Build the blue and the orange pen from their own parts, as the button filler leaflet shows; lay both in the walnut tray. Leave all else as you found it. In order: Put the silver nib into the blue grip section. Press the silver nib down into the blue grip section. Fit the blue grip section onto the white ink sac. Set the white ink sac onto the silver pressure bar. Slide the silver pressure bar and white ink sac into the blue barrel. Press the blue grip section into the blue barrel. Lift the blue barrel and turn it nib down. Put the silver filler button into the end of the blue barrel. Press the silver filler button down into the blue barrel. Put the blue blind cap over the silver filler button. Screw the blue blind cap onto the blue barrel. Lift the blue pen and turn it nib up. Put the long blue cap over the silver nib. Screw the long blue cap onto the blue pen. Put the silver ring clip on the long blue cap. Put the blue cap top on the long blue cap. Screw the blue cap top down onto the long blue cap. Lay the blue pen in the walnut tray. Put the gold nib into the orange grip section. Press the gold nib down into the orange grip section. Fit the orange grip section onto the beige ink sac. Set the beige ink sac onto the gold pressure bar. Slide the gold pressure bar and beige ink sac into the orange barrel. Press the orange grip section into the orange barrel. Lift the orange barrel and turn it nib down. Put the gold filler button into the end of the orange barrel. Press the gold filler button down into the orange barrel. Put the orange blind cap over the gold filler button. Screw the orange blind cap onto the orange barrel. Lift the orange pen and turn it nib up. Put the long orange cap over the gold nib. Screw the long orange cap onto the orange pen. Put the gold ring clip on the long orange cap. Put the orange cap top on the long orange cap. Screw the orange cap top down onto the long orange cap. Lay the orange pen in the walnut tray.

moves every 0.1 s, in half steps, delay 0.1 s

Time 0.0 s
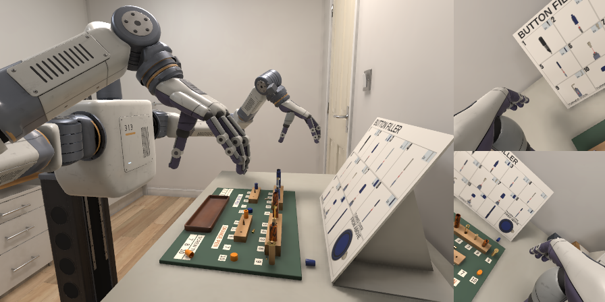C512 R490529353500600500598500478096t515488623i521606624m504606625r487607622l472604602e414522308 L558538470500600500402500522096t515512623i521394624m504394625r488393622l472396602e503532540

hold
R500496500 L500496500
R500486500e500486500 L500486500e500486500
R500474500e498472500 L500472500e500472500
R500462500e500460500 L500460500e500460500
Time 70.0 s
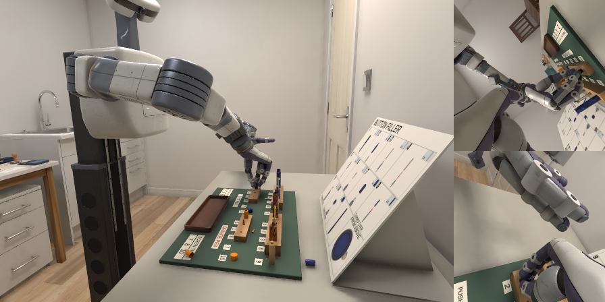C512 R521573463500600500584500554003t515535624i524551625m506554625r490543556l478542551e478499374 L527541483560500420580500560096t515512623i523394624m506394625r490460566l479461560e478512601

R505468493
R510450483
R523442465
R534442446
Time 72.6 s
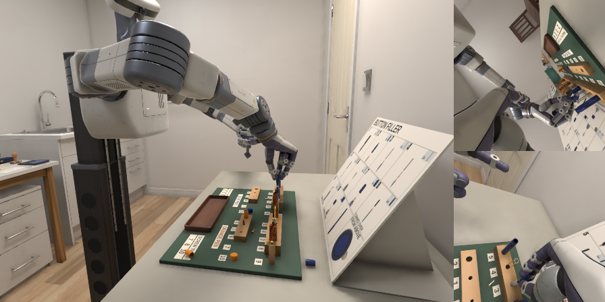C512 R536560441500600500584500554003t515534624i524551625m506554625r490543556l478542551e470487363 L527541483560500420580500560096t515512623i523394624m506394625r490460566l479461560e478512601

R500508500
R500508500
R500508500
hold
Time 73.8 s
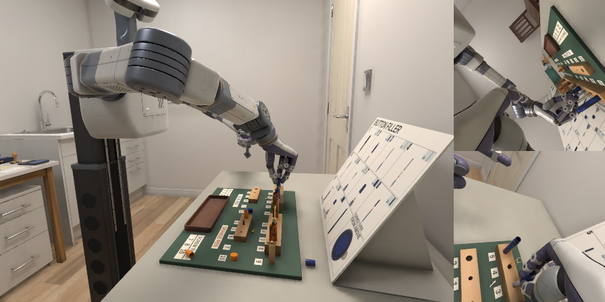C512 R536564442501600500584499554002t515535624i524550625m506553624r490543556l478542551e471489363 L527541483560500420580500560096t515512623i523394624m506394625r490460566l479461560e478512601

Ri497491496e502508502
Rt502516495i498493497m500494497
hold
hold
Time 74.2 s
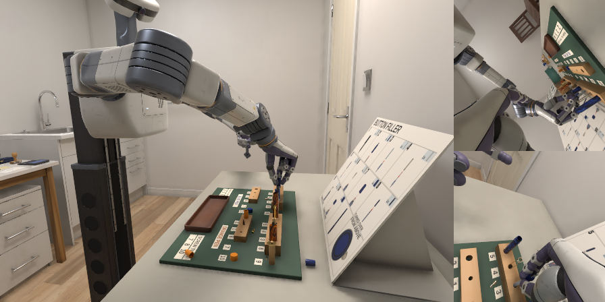C512 R536565442501600500584499554000t515536623i523548625m506554624r490543556l478542551e471490364 L527541483560500420580500560096t515512623i523394624m506394625r490460566l479461560e478512601

hold
R499522496
R499524496
R497526495
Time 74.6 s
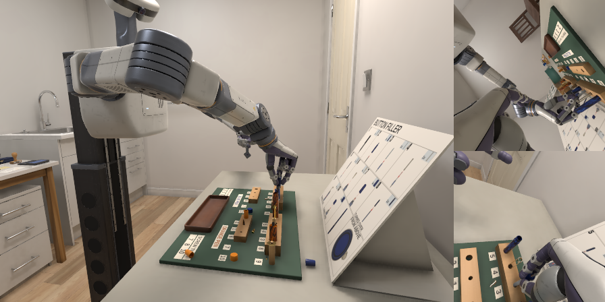C512 R536565442501600500584499554000t515536623i523548625m506554624r490543556l478542551e471490364 L527541483560500420580500560096t515512623i523394624m506394625r490460566l479461560e478512601

R497528495
hold
hold
R499516496
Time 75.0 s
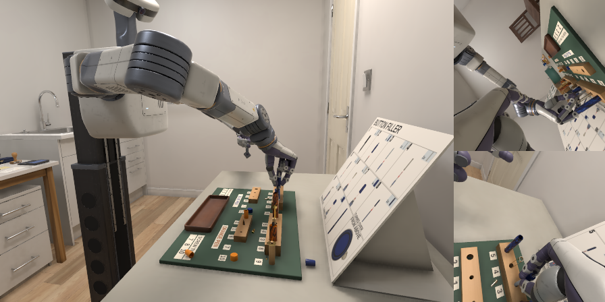C512 R536566442501600500584499554000t516536624i523548625m506554624r490543556l478542551e471490364 L527541483560500420580500560096t515512623i523394624m506394625r490460566l479461560e478512601

R498508498t501513496i498495498m500494498
R498504498
R498500498t501512496
R498498498t501511496i499495498
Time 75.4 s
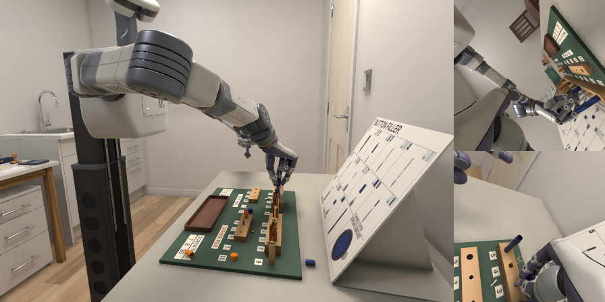C512 R536565441500600500584500554000t516536624i523548625m506555624r490543556l478542551e471490364 L527541483560500420580500560096t515512623i523394624m506394625r490460566l479461560e478512601

hold
Rt500509497i499496498m500494498
Rt500507498i499497499m500495498
Rt500505498i499498499m500496498
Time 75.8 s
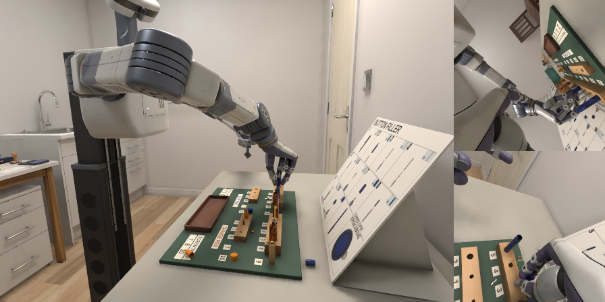C512 R536565441500600500584500554000t516536624i524548625m506555625r490543556l478542551e471490363 L527541483560500420580500560096t515512623i523394624m506394625r490460566l479461560e478512601

Rt500502500i500499500m500499500
Rt500499500i500501500m500501500
Rt500498500i500503500m500503500
R500502500t500496500i501506500m500505500
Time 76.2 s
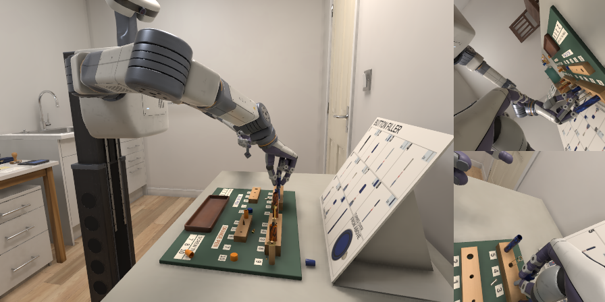C512 R536565441500600500584500554003t516535624i524549625m506556625r490543556l478542551e471489363 L527541483560500420580500560096t515512623i523394624m506394625r490460566l479461560e478512601

Rt500492500i501515500m500509500r500498504l500500503
Rt500496500i500519500m500509500l500499503
Ri499514499m500505500r500498507l501498506
Ri499503500m500500501r500500504l500499504
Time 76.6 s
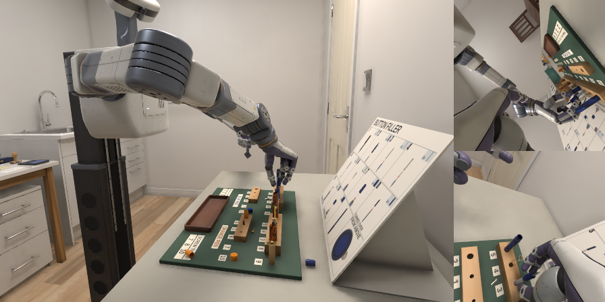C512 R536565441500600500584500554022t516529624i525565625m506566625r490541559l478541554e471490363 L527541483560500420580500560096t515512623i523394624m506394625r490460566l479461560e478512601

Ri499497501r500500503l500500503
Rt499500500r500500502l500500502
Rr500500502
R500498500i500499500r500500502
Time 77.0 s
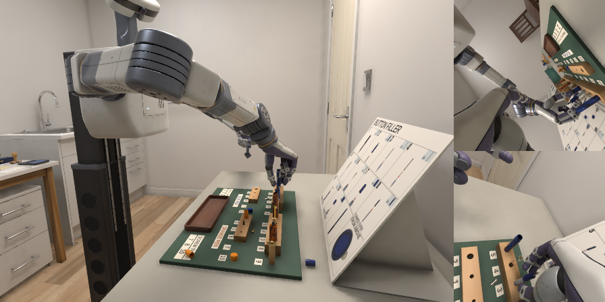C512 R536565441500600500584500554021t515529624i523565626m506565626r490541564l478540558e471490363 L527541483560500420580500560096t515512623i523394624m506394625r490460566l479461560e478512601

R502492500r500500502l500500501
R502486498
R502486498r500499501
R502486498l501499501
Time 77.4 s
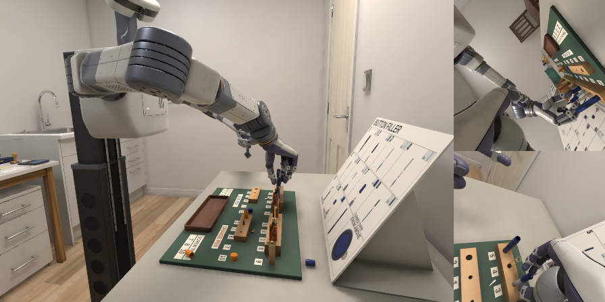C512 R536563441500600500584500554021t515529624i523564626m506565626r490541566l478540559e471489363 L527541483560500420580500560096t515512623i523394624m506394625r490460566l479461560e478512601

hold
hold
hold
R500502502
R502504502e505492505
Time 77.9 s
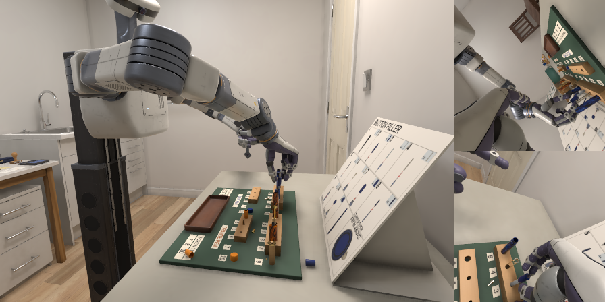C512 R536562441500600500584500554021t515529624i523564626m506565626r490540566l479539560e470488363 L527541483560500420580500560096t515512623i523394624m506394625r490460566l479461560e478512601

R502504502e505494505
R502504502
hold
hold
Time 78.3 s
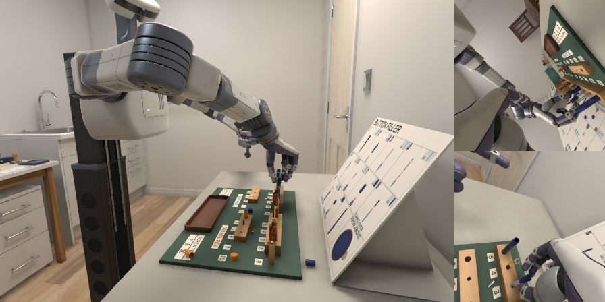C512 R537563441500600500584500554021t515529624i523564626m506565626r490540566l479539560e471487364 L527541483560500420580500560096t515512623i523394624m506394625r490460566l479461560e478512601

hold
Rt500504501i500494500m500494500
hold
Rt500504500i500494499m500494499
Rt500506500i500494500m500494500
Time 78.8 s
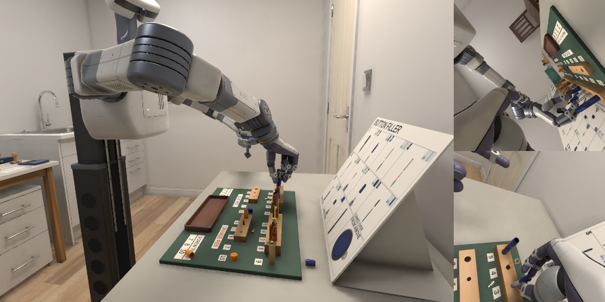C512 R537563441500600500584500554011t515533625i523559625m506559626r490540566l479539560e471487364 L527541483560500420580500560096t515512623i523394624m506394625r490460566l479461560e478512601

Rt500506500i500495500m500494500
Rt500505500i500495500m500495500
Rt500503499i500498500m500498499
Rt501509496i499497498m500496497r500500498l500500499
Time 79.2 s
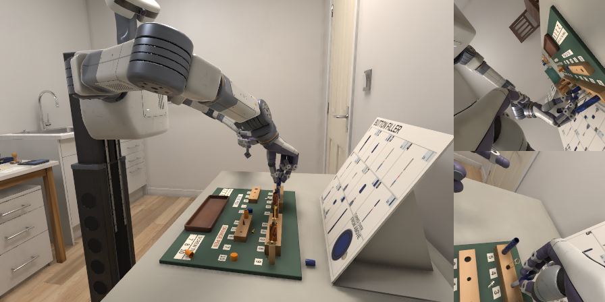C512 R537563441500600500584500554005t515535625i524554626m506555626r490540566l479539560e471487364 L527541483560500420580500560096t515512623i523394624m506394625r490460566l479461560e478512601

Rt501515494i498495497m500494496r500500497l500500497
Rt501517494i498493497m500492496l501500497
Rt501513496i499494498m500494497r500500497
Rt501511496r500500497l501501497
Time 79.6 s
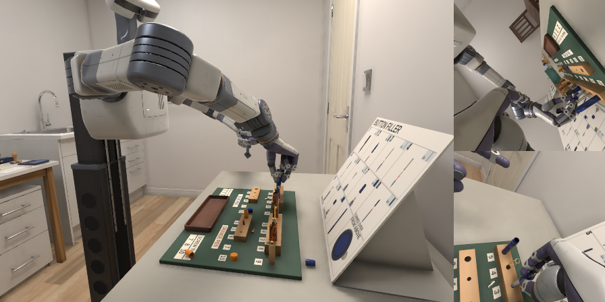C512 R537563441500600500584500554003t515537624i523555625m506555625r490540563l479539557e471487364 L527541483560500420580500560096t515512623i523394624m506394625r490460566l479461560e478512601

hold
Rr500500497l500500498
Rr500500497l500500498
hold
R498500498
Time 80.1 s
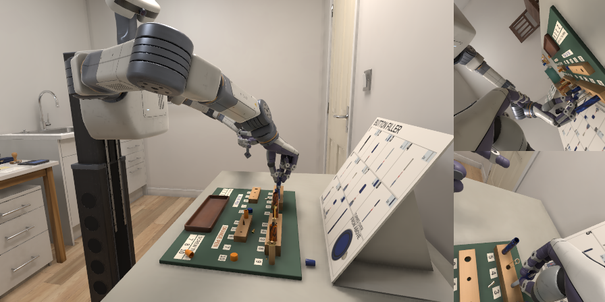C512 R537563441500600500584500554003t516537624i524554625m507555625r491540559l479539554e471487364 L527541483560500420580500560096t515512623i523394624m506394625r490460566l479461560e478512601

R494502497r499501498l500501498
R494506497
R494512497
R496518499t500512496i499495498r500502499l500501499
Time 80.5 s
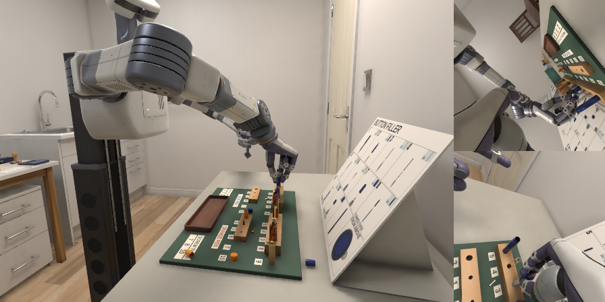C512 R536563441500600500584500554003t516537624i524554625m507555625r490540557l479540552e471488363 L527541483560500420580500560096t515512623i523394624m506394625r490460566l479461560e478512601

R498526500t500513496i498494498m499494497
R498528498t500515495m499493497
R499530496t501516494i498493497m499492497r500501499
Rt501516494
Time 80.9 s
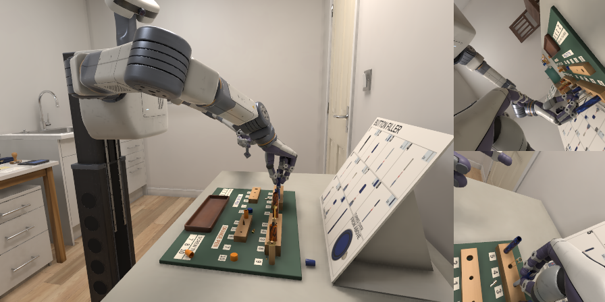C512 R536564442501600500584499554002t515538624i523554625m506555625r490542556l478541551e471489363 L527541483560500420580500560096t515512623i523394624m506394625r490460566l479461560e478512601

hold
Rt501515495
hold
R497522495
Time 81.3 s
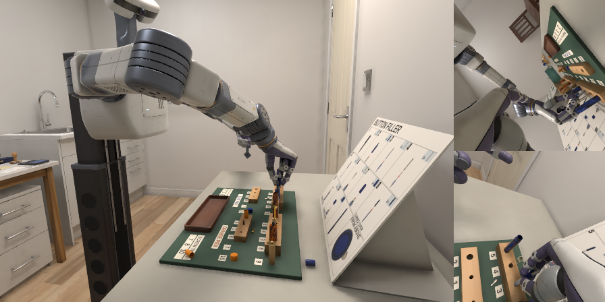C512 R536565441501600500584499554001t516539623i524554625m505555625r490543556l478541551e471490363 L527541483560500420580500560096t515512623i523394624m506394625r490460566l479461560e478512601

R497524495
R497526495
R496530497
R496532497
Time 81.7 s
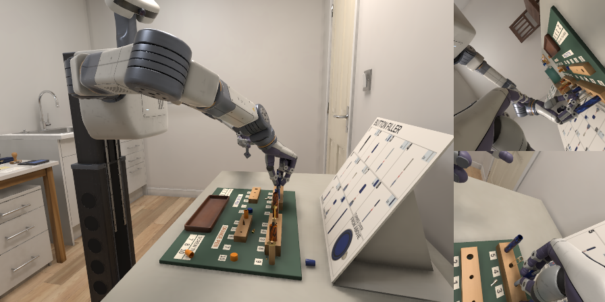C512 R536565441501600501584499554000t516539623i524554625m505555625r490543556l478541551e471490363 L527541483560500420580500560096t515512623i523394624m506394625r490460566l479461560e478512601

hold
hold
hold
hold
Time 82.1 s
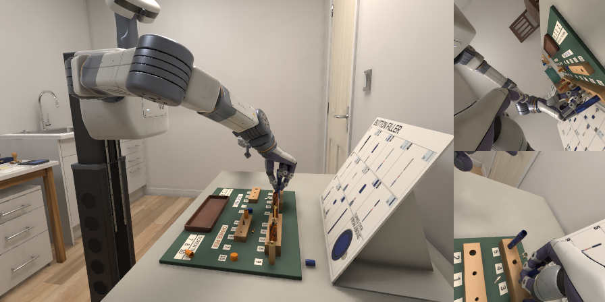C512 R535569441500600500584500554000t518543622i523550623m505552624r490543556l478541551e471492364 L527541483560500420580500560096t515512623i523394624m506394625r490460566l479461560e478512601

R502500500
R502498500t499509497m500496498
R502498500
R502498500t499507497i499498499
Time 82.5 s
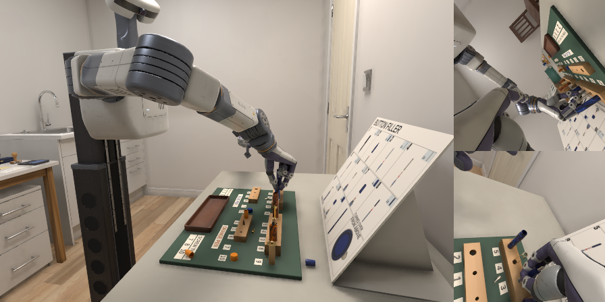C512 R535569441500600500584500554000t518544622i523550623m505552624r490543556l478541551e471491364 L527541483560500420580500560096t515512623i523394624m506394625r490460566l479461560e478512601

hold
Rm501496498
Rt498506497i500498499
Rt498501499i500502500m501501499r500499502l500499501
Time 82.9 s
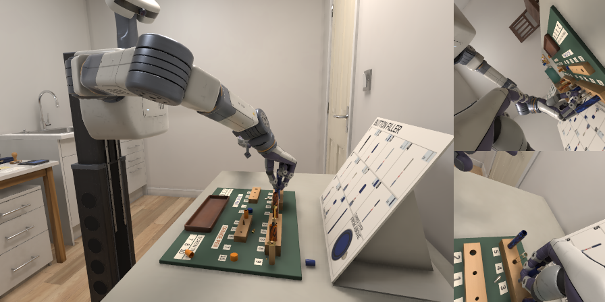C512 R535569441500600500584500554000t518543622i523551624m505552624r490543556l478541551e471491364 L527541483560500420580500560096t515512623i523394624m506394625r490460566l479461560e478512601

Rt497492501i501510501m500508500r500499504l501499503
Rt497485502i502514502m500513501r500498508l501498507
Rt497485502i501514502m500513501r500499505l500499505
Rt499491501l500499503
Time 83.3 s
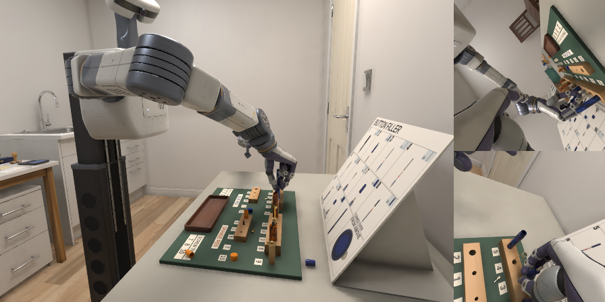C512 R535568441500600500584500554008t516536623i524559625m506559624r490541560l479540554e471491364 L527541483560500420580500560096t515512623i523394624m506394625r490460566l479461560e478512601

Ri499503500m500503500r500500502l500500502
hold
Rm500499500r500500502
Rr500500502l500500502
hold
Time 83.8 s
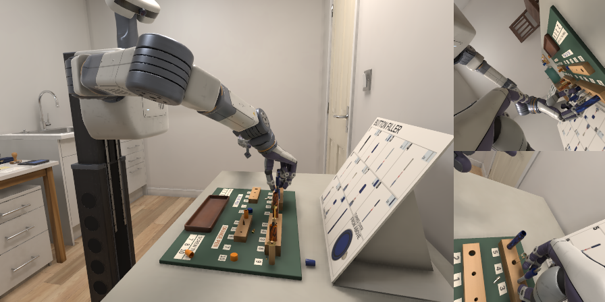C512 R536568441500600500584500554025t515527624i524567625m506567625r490540565l478539559e471491364 L527541483560500420580500560096t515512623i523394624m506394625r490460566l479461560e478512601

R498500500
hold
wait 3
R500500498
hold
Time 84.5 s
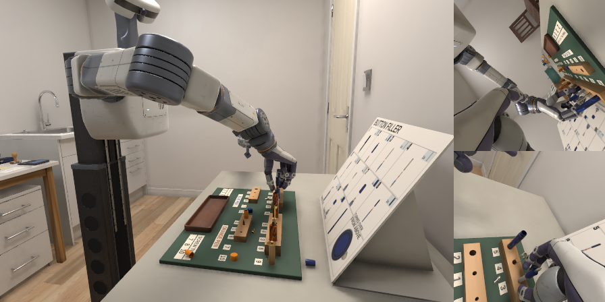C512 R535568441500600500584500554025t515527624i524567625m506566625r490540566l478539560e471491363 L527541483560500420580500560096t515512623i523394624m506394625r490460566l479461560e478512601

hold
hold
R500494502t500502500i500499500
R499486504t501507498i500497499m500497499r500500498l501500498
R501478504t500502500i500499500m500499500r499500500l501500500
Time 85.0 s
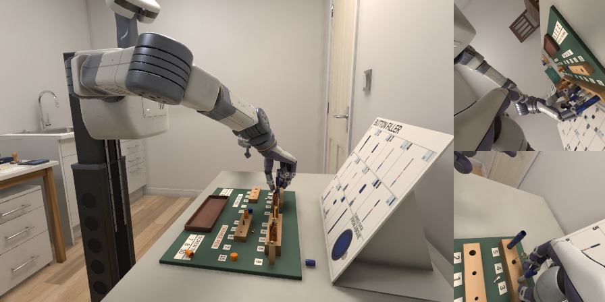C512 R535568441500600500584500554023t515528624i524566625m506566625r490540566l478539560e471491363 L527541483560500420580500560096t515512623i523394624m506394625r490460566l479461560e478512601

R501474504t500505499i500497500m500497500r500500499l500500499
R501474504t500496501i500502501m500502501r500500501l500500501
R501480504t500502500i500498500m500499500l500500499
R500490502t500497501i500501500m500501500l500500501
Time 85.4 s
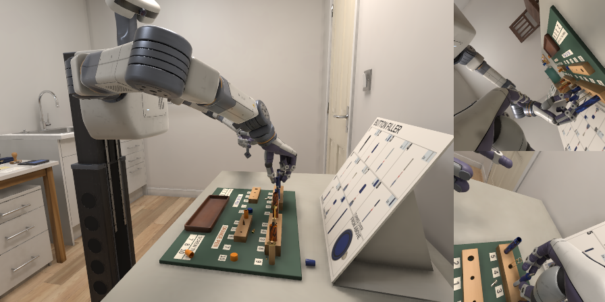C512 R536562442500600500585500553020t515531624i524565626m506565625r490540565l479539559e471488363 L527541483560500420580500560096t515512623i523394624m506394625r490460566l479461560e478512601

hold
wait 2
R500502500
R500504502i500499500
R500504502
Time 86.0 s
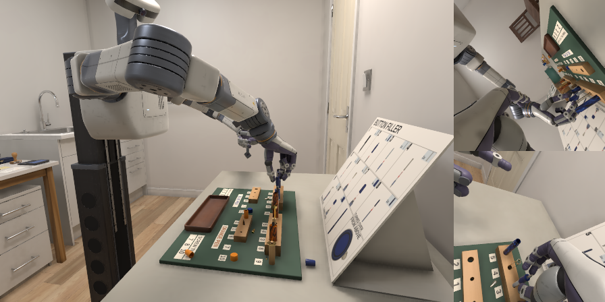C512 R535562442500600500584500554021t515529624i524565625m506565625r490540566l478539560e471488363 L527541483560500420580500560096t515512623i523394624m506394625r490460566l479461560e478512601

R500504500
hold
hold
hold
